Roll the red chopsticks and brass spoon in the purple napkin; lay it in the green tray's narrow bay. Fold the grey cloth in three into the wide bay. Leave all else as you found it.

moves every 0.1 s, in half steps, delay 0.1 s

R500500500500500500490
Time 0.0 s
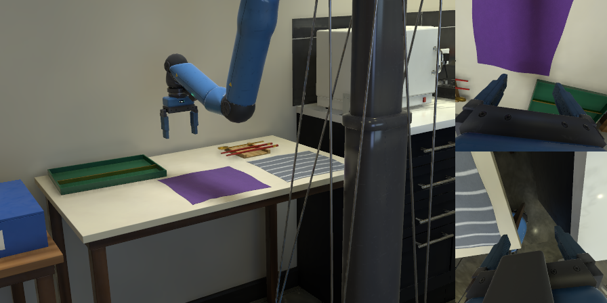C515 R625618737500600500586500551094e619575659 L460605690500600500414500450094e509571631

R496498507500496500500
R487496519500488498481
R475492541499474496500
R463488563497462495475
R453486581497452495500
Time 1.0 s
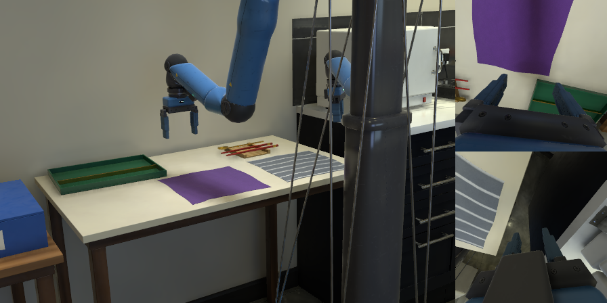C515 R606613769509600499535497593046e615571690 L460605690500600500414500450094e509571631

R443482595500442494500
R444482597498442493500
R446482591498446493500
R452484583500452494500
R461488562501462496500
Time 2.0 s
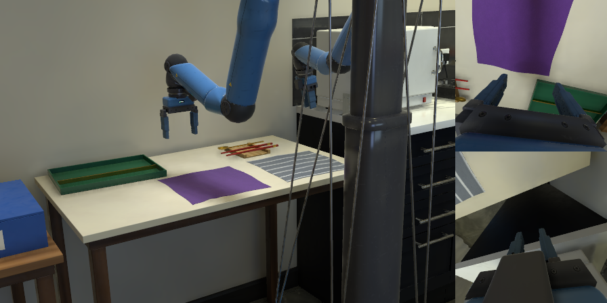C515 R585606803517598506464501593034e600550724 L460605690500600500414500450094e509571631

hold
B501504502
B502515508
R499498498 B503529516
B504541523
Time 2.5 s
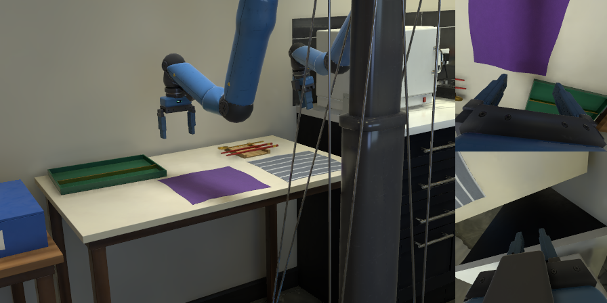C515 R579607803516599506463500593034e596550723 L457605687499600499415499448094e506571630

B504550528
B505556531
B505558532
B505555530
B504548526
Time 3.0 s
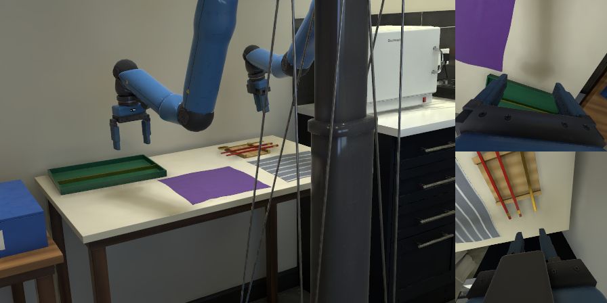C515 R530606786516598508453500588034e560550711 L422606658500600500421500439094e481571609

B504538521
B502526515
B501512508
hold
hold
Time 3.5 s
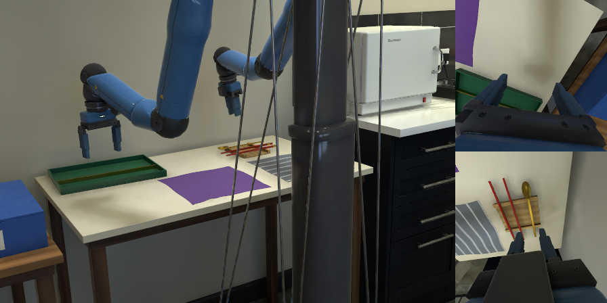C515 R507606776516598509448500585034e538550701 L406606641501600500425501434094e465571593

hold
hold
hold
hold
R500506498e500508500 L500508498e500508500
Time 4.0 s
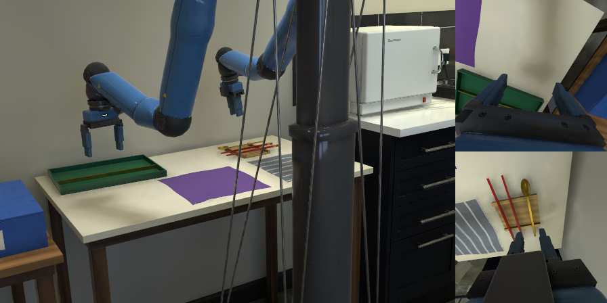C515 R508606777515598509448500585034e538550702 L407605642500600500425500434094e465571594

R504524501e500524500 L504522501e500524500
R503540503e500538500 L503536503e500538500
R501546502e500542500 L501544502e500542500
R498542500e500540500 L498544500e500540500
R499532498e500538500 L499534498e500538502
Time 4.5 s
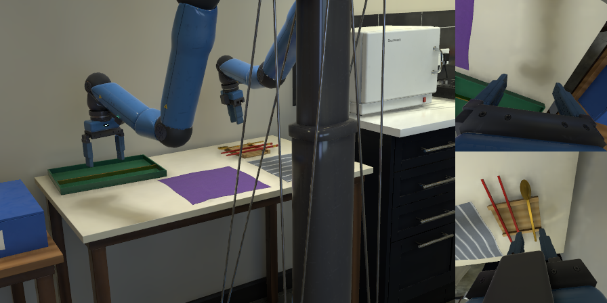C515 R509615777515598509448500585034e538557702 L407614643500600500425500434094e466578593

R499518498e500526500 L499518498e498526501
hold
hold
hold
hold
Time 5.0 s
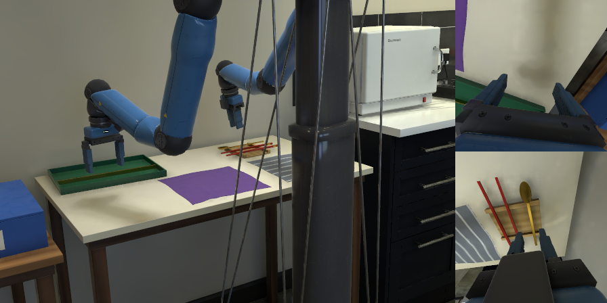C515 R508619777515598509448500585034e538563702 L407618642500600500425500434094e465583594

R500502500
R500512500
R502524500
R504536501
R503544503
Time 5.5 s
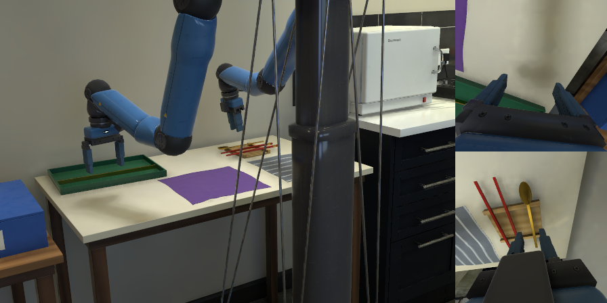C515 R508623777515598509448500585034e538563702 L407618642500600500425500434094e465583594

R503540503500502500500
R502530500
R500514500 L500500500
hold
R500498500
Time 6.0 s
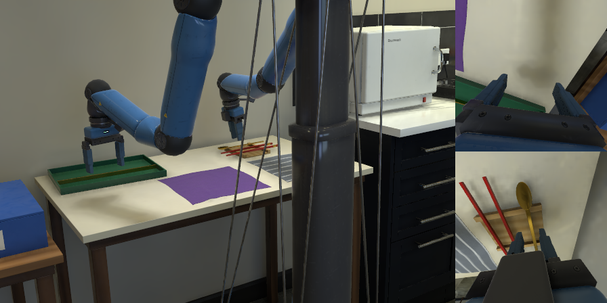C515 R509631778516598508449501586034e538562703 L407618642500600500425500434094e465583594

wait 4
R502500500
hold
hold
hold
R500504500500500500496
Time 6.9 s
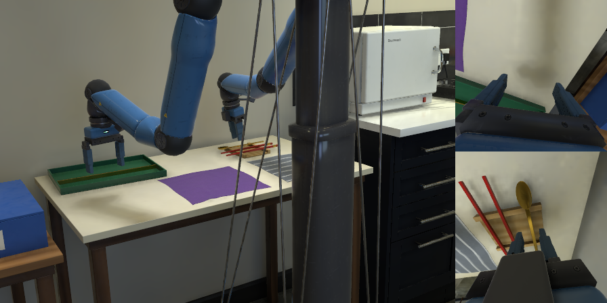C515 R509631778515598509449501586034e538562703 L407618642500600500425500434094e465583594

R500510500501500502492
R500518500
R500524500
R498528501
R498526501
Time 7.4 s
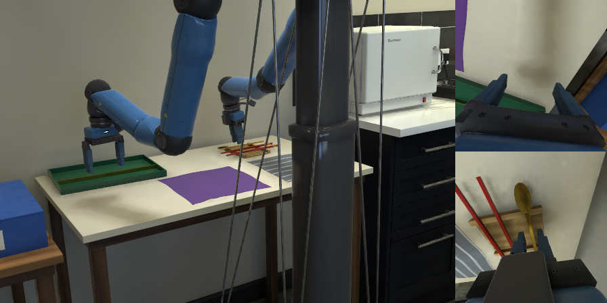C515 R509635778514599509449500586026e538561703 L407618642500600500425500434094e465583594

R498520501
R500514500
hold
R500500500
R500498500500500500474
hold
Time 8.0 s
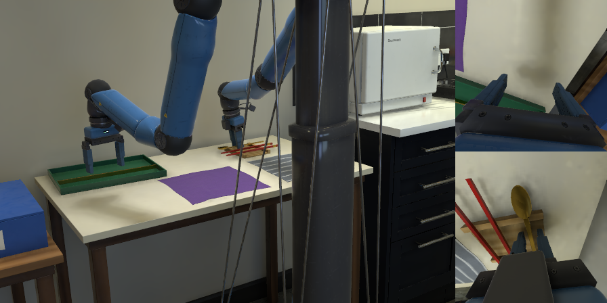C515 R509640778514599509449500586026e537559705 L407618642500600500425500434094e465583594

hold
hold
hold
hold
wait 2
R500490500
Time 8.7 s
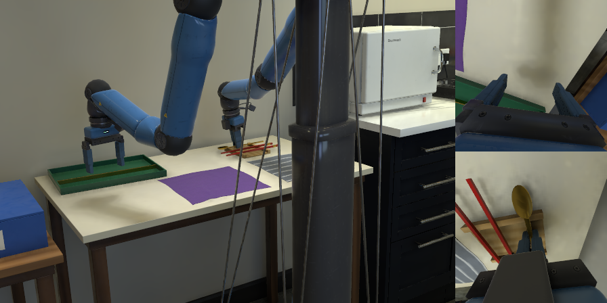C515 R509640778514599509449500586008e537559705 L407618642500600500425500434094e465583594

R499478498
R498466491
R496460483500502500500
R491464461502502500500
R485474436
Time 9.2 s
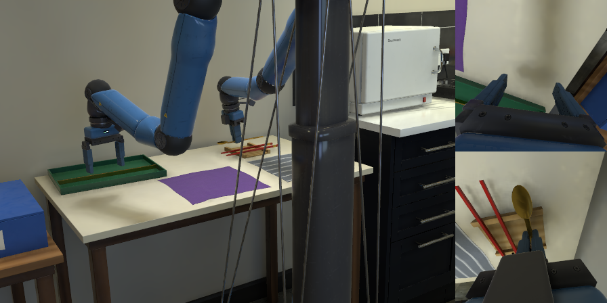C515 R508633776514599509449499586008e538563701 L407618642500600500425500434094e465583594

R480488415504500501500
R476498401503502503500
R475504395503502503500
R475504395503500503500
R475506395503500503500
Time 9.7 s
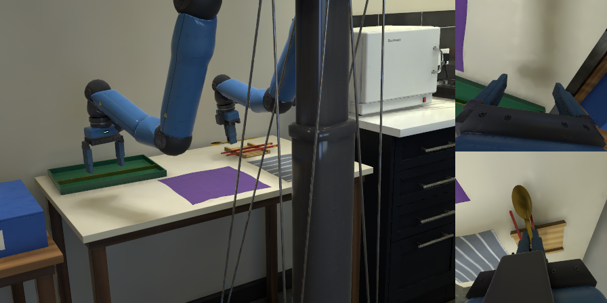C515 R502629753512598513450495586008e543577681 L407618642500600500425500434094e465583594

R473506394503502503500
R474504392503502503500
R473504394503502503500
R475504395503502503500
R475504395503500503500
